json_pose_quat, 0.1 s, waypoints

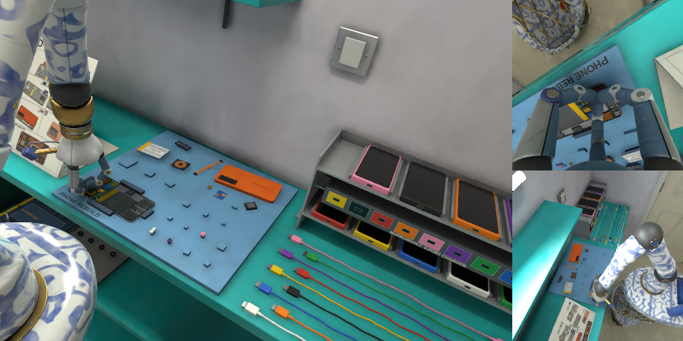R 369 177 822, 0 1 -100, 87 49 1, 0, tips 0 -8 133, 7 3 133, -7 4 133. Base. Camera -34 -390 1375, 76 30 -57, 47 -87 17
{"arm": {"position": [0.369, 0.177, 0.822], "rotation": [0.000, -0.503, -0.864, -0.004], "gripper": 0.000, "thumb": [0.000, -0.008, 0.133], "index": [0.007, 0.003, 0.133], "middle": [-0.007, 0.004, 0.133]}, "base": [0.000, 0.000, 0.000]}

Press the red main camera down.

{"arm": {"position": [0.368, 0.176, 0.820], "rotation": [0.001, -0.504, -0.864, -0.002], "thumb": [0.000, -0.004, 0.131], "index": [0.002, 0.001, 0.130], "middle": [-0.002, 0.001, 0.130]}, "base": [0.000, 0.000, 0.001]}
